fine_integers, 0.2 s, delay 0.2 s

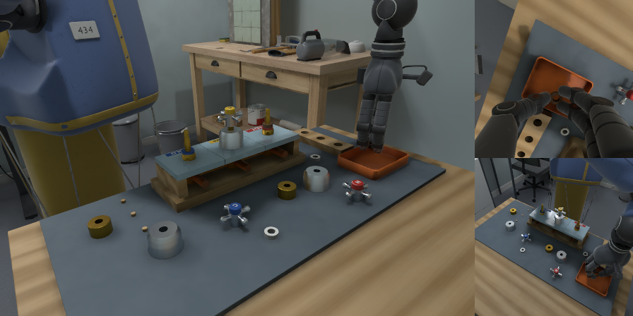R 845 120 887, 0 0 -100, 0 -100 0, 11, tips 0 -17 176, 15 17 178, -15 16 178. Camera 941 -592 1165, -48 76 -43, 85 52 -3
84464,12001,88657,31378,71,-14,1072,0,-1676,17627,1517,1688,17843,-1517,1606,17809

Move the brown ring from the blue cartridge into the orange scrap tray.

84037,12320,86994,31393,-2,-39,0,0,-1033,17334,1517,995,17558,-1517,1109,17614
